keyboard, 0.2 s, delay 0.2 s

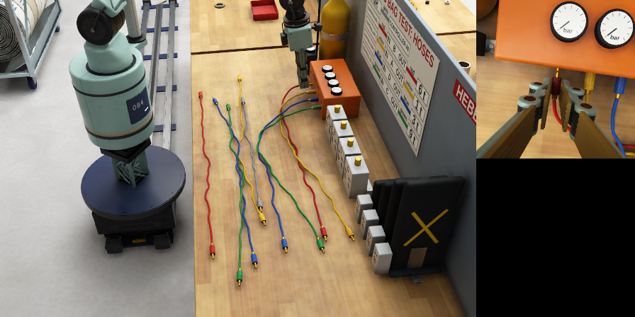R 196 1038 1650, 13 99 1, 8 0 -100, 13. Base. Camera 1895, -3 65 76, 100 4 0

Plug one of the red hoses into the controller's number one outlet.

> d8 w1 x13
